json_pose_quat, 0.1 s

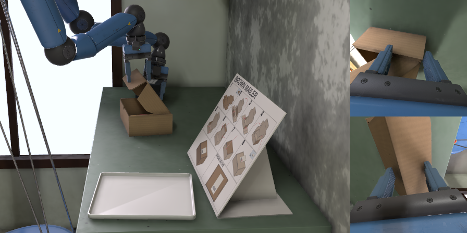R 470 13 187, 6 0 -100, -100 0 -6, 62. L 546 144 79, -22 -34 -91, 97 -16 -18, 65. Base. Camera 160 -1714 593, 24 92 -30, 97 -25 2
{"right": {"position": [0.470, 0.013, 0.187], "rotation": [0.021, -0.707, 0.706, -0.024], "gripper": 0.062}, "left": {"position": [0.546, 0.144, 0.079], "rotation": [0.057, 0.734, 0.646, -0.201], "gripper": 0.065}, "base": [0.000, 0.000, 0.000]}

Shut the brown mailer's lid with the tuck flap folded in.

{"right": {"position": [0.469, 0.011, 0.174], "rotation": [0.035, -0.703, 0.709, -0.037], "gripper": 0.052}, "left": {"position": [0.541, 0.144, 0.073], "rotation": [0.058, 0.734, 0.646, -0.200]}}
